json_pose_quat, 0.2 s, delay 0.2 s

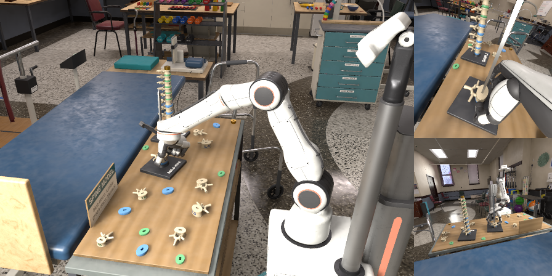R 652 -294 57, 36 -11 -93, -24 -97 2, 35, tips 22 27 159, 22 104 161, 9 63 93, -14 61 82, -31 58 74. Base. Camera 229 1027 903, 15 -87 -48, -98 -17 0
{"arm": {"position": [0.652, -0.294, 0.057], "rotation": [0.034, 0.975, -0.115, 0.187], "gripper": 0.035, "thumb": [0.022, 0.027, 0.159], "index": [0.022, 0.104, 0.161], "middle": [0.009, 0.063, 0.093], "ring": [-0.014, 0.061, 0.082], "little": [-0.031, 0.058, 0.074]}, "base": [0.000, 0.000, 0.000]}

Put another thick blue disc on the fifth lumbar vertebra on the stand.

{"arm": {"position": [0.634, -0.269, 0.087], "rotation": [0.025, 0.975, -0.126, 0.179], "gripper": 0.029, "thumb": [0.022, 0.031, 0.158], "index": [0.022, 0.102, 0.161], "middle": [0.009, 0.062, 0.105], "ring": [-0.014, 0.058, 0.094], "little": [-0.030, 0.055, 0.084]}}
